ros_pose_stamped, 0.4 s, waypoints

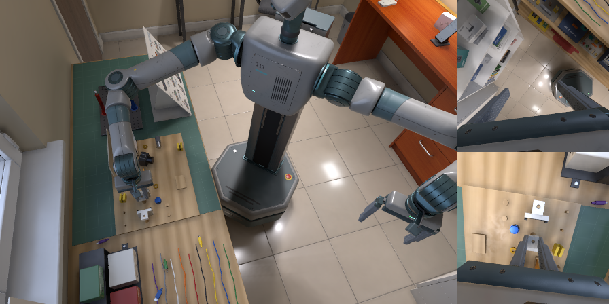R 649 -285 818, -1 0 -100, 70 -71 0, 25. L 433 533 1089, 0 0 -100, 0 -100 0, 128. Base. Camera 930 214 1928, -49 -23 -84, -48 87 5
right_pose: {position: {x: 0.6492, y: -0.2846, z: 0.8184}, orientation: {x: 0.926, y: 0.379, z: -0.003, w: 0.001}}
right_gripper: {position: 0.0253}
left_pose: {position: {x: 0.4329, y: 0.5329, z: 1.0887}, orientation: {x: 1.000, y: 0.000, z: -0.001, w: 0.001}}
left_gripper: {position: 0.1280}
base: {forward: 0.0000, left: 0.0000, turn_left: 0.000}

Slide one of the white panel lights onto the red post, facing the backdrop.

right_pose: {position: {x: 0.6475, y: -0.2867, z: 0.8719}, orientation: {x: 0.926, y: 0.379, z: -0.003, w: 0.001}}
right_gripper: {position: 0.0000}
left_pose: {position: {x: 0.4330, y: 0.5330, z: 1.0885}, orientation: {x: 1.000, y: 0.000, z: -0.001, w: 0.000}}
base: {forward: 0.0001, left: 0.0001, turn_left: 0.000}
